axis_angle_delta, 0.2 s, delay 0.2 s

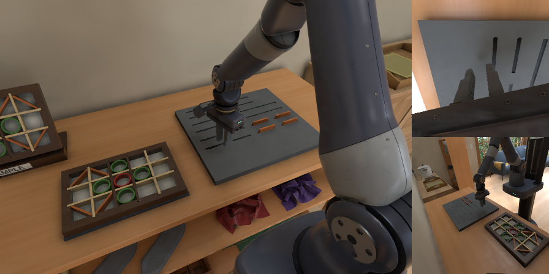R 496 23 72, 0 0 -100, 96 29 0, 22. Base. Camera 6 302 605, 67 -30 -68, -41 -91 0

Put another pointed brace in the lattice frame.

position: 1.4 -10.1 0.0; rotation: -0.06 -0.02 -1.00 7.6
